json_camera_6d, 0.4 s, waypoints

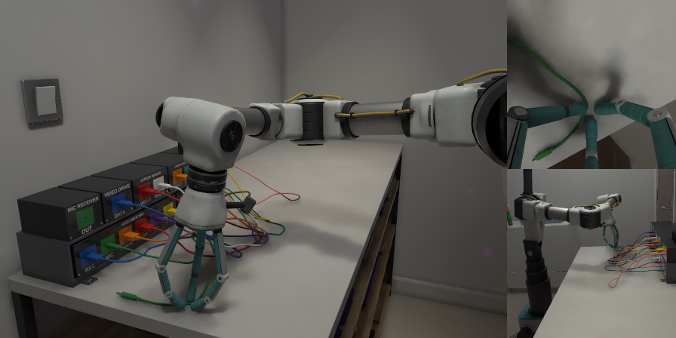R -106 219 678, -16 95 27, -2 27 -96, 12, tips 0 -14 199, 9 5 198, -11 6 199. Base. Camera 393, -1 -97 -25
{"arm": {"position": [-0.106, 0.219, 0.678], "rotation": [0.986, 0.164, 0.023, -0.022, 0.268, -0.963], "gripper": 0.012, "thumb": [0.000, -0.014, 0.199], "index": [0.009, 0.005, 0.198], "middle": [-0.011, 0.006, 0.199]}, "base": [0.000, 0.000, 0.000]}

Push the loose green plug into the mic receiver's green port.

{"arm": {"position": [-0.107, 0.199, 0.673], "rotation": [0.986, 0.163, 0.023, -0.022, 0.267, -0.963], "gripper": 0.019, "thumb": [0.000, -0.016, 0.200], "index": [0.014, 0.008, 0.199], "middle": [-0.014, 0.008, 0.199]}, "base": [0.000, 0.000, 0.000]}
